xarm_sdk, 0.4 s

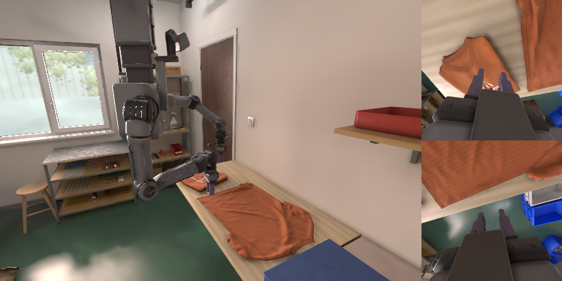R 336 -59 991, 0 0 -100, 27 -96 0, 33. L 450 416 992, 0 0 -100, -8 -100 0, 36. Base. Camera 275 -1098 1587, 6 96 -27, 100 -7 -2
right.set_servo_cartesian([336.3, -59.3, 990.8, 179.9, 0.1, 15.4])
right.set_gripper_position(295)
left.set_servo_cartesian([450.0, 415.9, 991.7, -179.9, -0.2, -4.4])
left.set_gripper_position(325)
base.move(0.0, 0.0, 0.0)

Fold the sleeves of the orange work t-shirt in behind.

right.set_servo_cartesian([337.7, -59.1, 991.1, 180.0, -0.1, 15.5])
left.set_servo_cartesian([451.4, 415.9, 992.2, -179.9, -0.2, -4.4])
base.move(42.5, -94.2, 11.4)
